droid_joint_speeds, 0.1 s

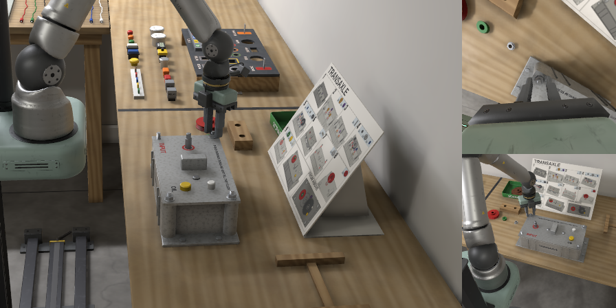R joints -34 30 -45 122 32 41 112, 459 -29 118, 0 0 -100, 58 -82 0, 27. Torso joints 576. Camera 172 -1766 957, 17 87 -46, 99 -16 6

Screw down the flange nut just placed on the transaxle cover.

[0.42, -0.17, 0.54, 0.00, -0.43, -0.15, -1.76, 0.76, 0.000]
